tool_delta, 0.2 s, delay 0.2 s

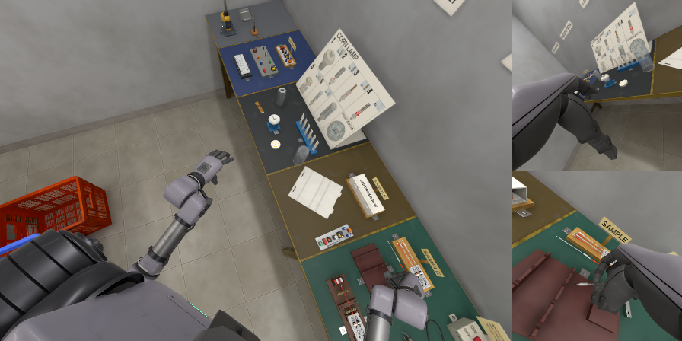R 526 847 -116, -2 100 2, 95 1 30, 0, tips 15 40 108, 21 50 109, 5 45 65, -12 42 57, -27 39 52. L -134 725 283, 18 94 29, -49 34 -80, 96, tips 15 12 123, 26 -105 124, 5 -106 125, -16 -106 122, -40 -102 103. Base. Camera 885, 0 93 36, 100 0 0

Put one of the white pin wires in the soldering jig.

R500486485496501504500t501502499i500497498m500500500r500499501l500499501 L500500500t500500500i500500500m500500500 B500500500
